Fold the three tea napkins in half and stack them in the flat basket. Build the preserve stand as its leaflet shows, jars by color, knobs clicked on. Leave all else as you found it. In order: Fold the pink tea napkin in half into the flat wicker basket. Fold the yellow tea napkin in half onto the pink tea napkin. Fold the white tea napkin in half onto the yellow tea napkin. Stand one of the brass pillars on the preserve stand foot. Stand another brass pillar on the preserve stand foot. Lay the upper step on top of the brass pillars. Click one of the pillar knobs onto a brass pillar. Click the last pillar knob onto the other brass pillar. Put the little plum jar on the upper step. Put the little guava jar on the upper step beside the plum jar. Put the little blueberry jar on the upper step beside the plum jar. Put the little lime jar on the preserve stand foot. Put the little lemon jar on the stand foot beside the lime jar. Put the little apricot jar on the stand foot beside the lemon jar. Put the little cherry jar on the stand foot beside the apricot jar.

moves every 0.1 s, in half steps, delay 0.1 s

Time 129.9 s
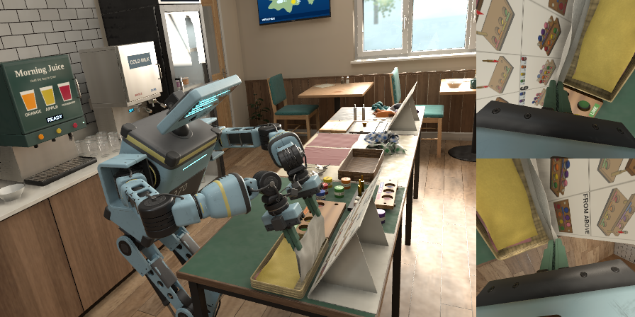C519 R526653488533593482582463457002e433610480 L550653534533593483418537543002e523605620

hold
hold
hold
hold
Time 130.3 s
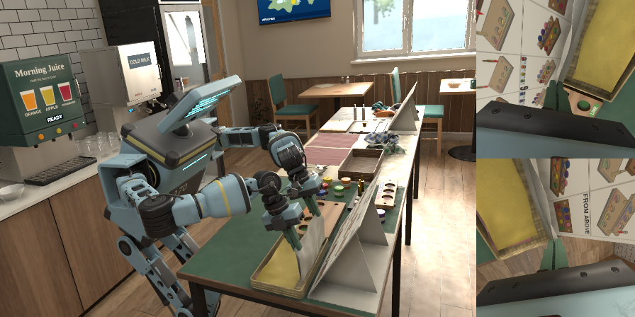C519 R525653488533593482582463457002e433610480 L550652534533593483418537543002e523605620

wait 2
R496506502 L496506502
R491512505 L491514505
R486520507 L488520507
R483522507 L484522508
R480522509 L481522510
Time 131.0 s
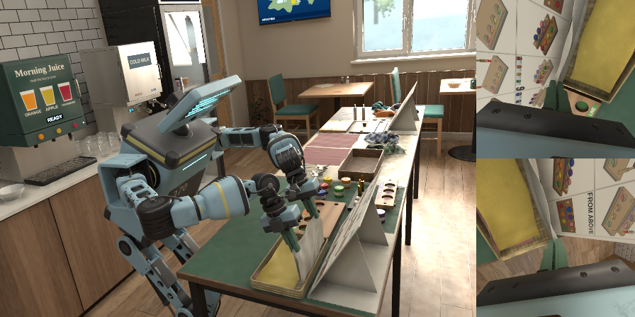C519 R523656489533593482582463457002e430611479 L548656535533593483418537543002e524607622

R479520511 L478520509
R477520512 L477520512
R477520512 L478520514e508504516
R477518512 L479520511e506498511
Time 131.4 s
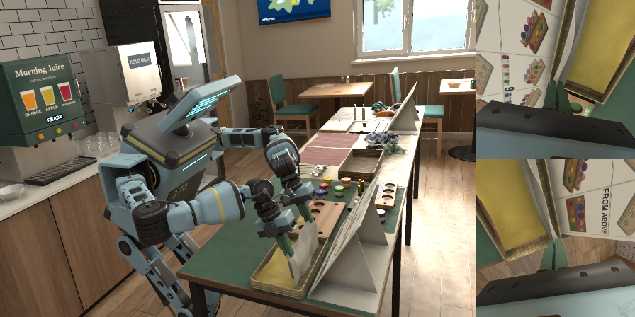C519 R518660492533593482582463457002e427614477 L543660538533593483418538543002e526609625

R477518512 L478518509e505504509
R479518511 L479518511e505506509
R479522511 L478522514e506510511
R481522510 L479520511
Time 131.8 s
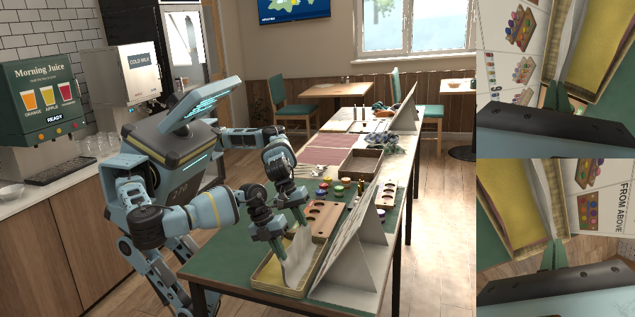C519 R514664494533593482582462457002e423615476 L538665540533593483418538543002e527610627

R479524511 L479522511
R481522510 L481522510
R481522510 L481524510
R481522510 L481524510
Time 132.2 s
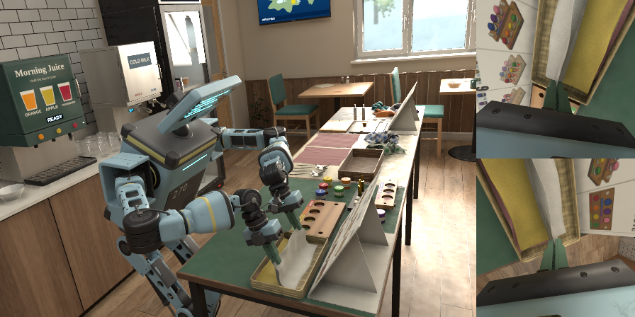C519 R509670497533593482582463457002e420618475 L533669543533593483418538543002e527613628

R481522510 L481522510
R481524510 L481522510
R481524510 L482524509
R482524509502500504500 L482526509502500504500
